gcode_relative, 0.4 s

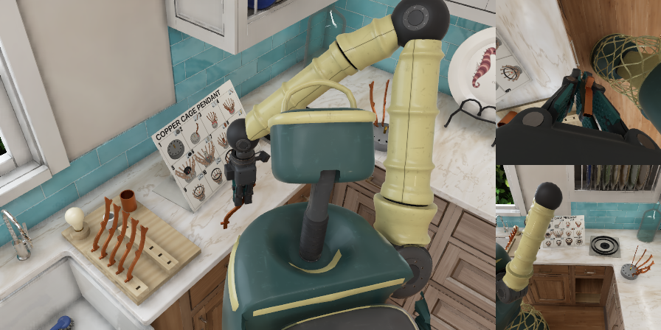R 446 38 200, 0 0 -100, -100 -4 0, 5. Base. Camera -444 258 1143, 72 -19 -66, -24 -97 1

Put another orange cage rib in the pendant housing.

G91 G1 X41.1 Y-107.6 Z0.1 A-0.6 B0.2 C-12.1 S0.0
